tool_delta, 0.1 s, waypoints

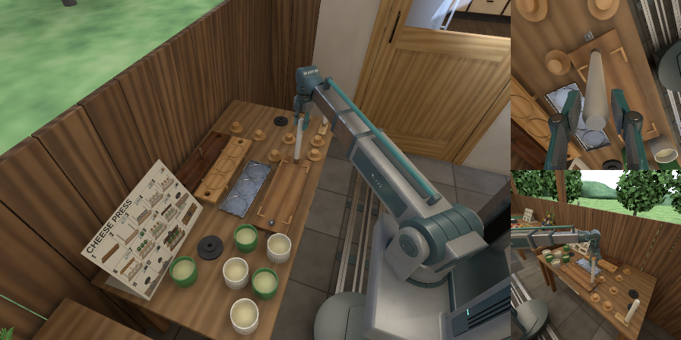R 191 761 989, 0 100 0, 69 0 -72, 35. Base. Camera 1030, -1 73 68, 100 1 0

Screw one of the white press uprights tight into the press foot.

R500500500500500409500
